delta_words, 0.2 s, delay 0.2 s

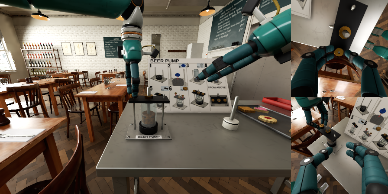R 156 24 269, -54 60 59, 74 0 68, 34, tips 0 -26 146, 12 24 147, -12 25 147. L -38 84 338, 0 100 -1, 23 -1 -97, 26, tips 0 22 145, 12 -21 146, -12 -21 146. Base. Head 0 17. Camera 234, 0 29 96, 100 0 0

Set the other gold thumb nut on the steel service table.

R right 0t500500500i500500500m500500500 L left 1 down 3 cw 40 close 5t500499500i500502501m500501500 B500500500
